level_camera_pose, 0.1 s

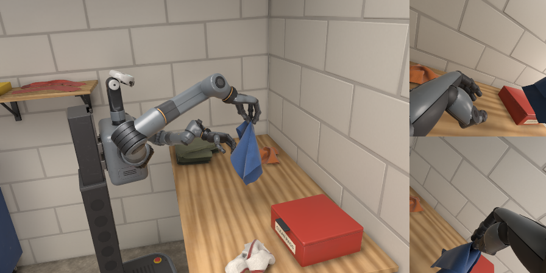R 153 413 1185, 24 97 9, 91 -25 33, 0, tips 13 39 124, 24 49 125, 6 53 126, -13 48 121. L 74 639 1415, 33 47 -82, -93 3 -36, 32, tips 17 -22 123, 26 -71 124, 6 -71 124, -15 -71 121. Base. Camera 844, -2 37 93, 100 6 0
R538603546524597509591475533000t500500500i500500500m500500500r500500500 L518660604533547418407503464032t500500500i500500500m500500500r500500500 B500500500

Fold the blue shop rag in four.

R537599540524597507592475530000t509541477i498476488m500486492 L518660597536537414408501462032
